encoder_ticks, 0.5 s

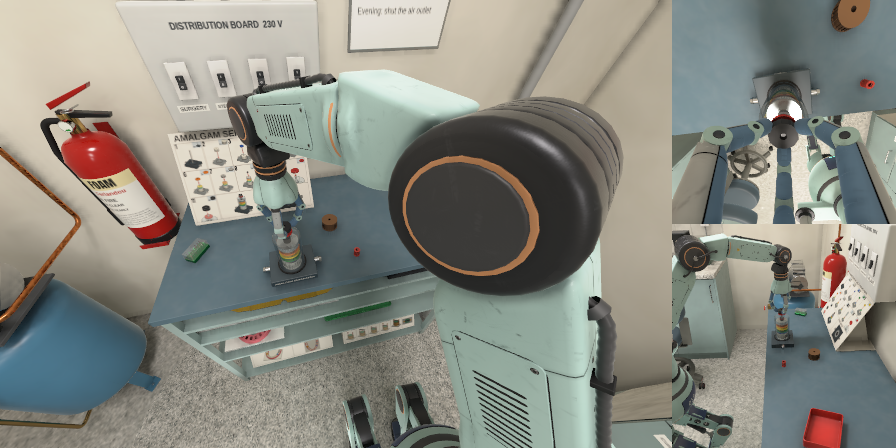R joints -29 17 78 -5 75 156, 452 243 180, 0 1 -100, -59 -81 0, 30, tips 0 -24 146, 20 11 146, -19 11 147. Torso joints 161. Base. Head -11 46. Camera 60 194 573, 68 -14 -72, -20 -98 0
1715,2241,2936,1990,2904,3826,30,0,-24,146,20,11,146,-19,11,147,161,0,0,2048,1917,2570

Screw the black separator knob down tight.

1715,2241,2937,1990,2902,3945,15,0,-17,143,9,9,142,-11,3,142,161,0,0,2048,1915,2570
